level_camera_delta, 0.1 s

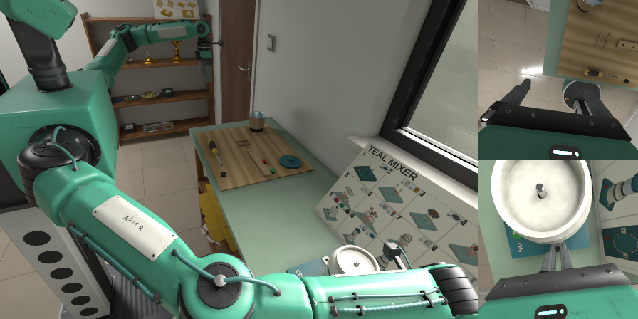R 322 584 252, -12 95 28, 93 1 36, 10. L -159 333 1209, 0 100 0, 35 0 -94, 110. Base. Camera 647, 1 57 82, 100 -3 0

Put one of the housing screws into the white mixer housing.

R500504500500500500499 L500500500 B500500500
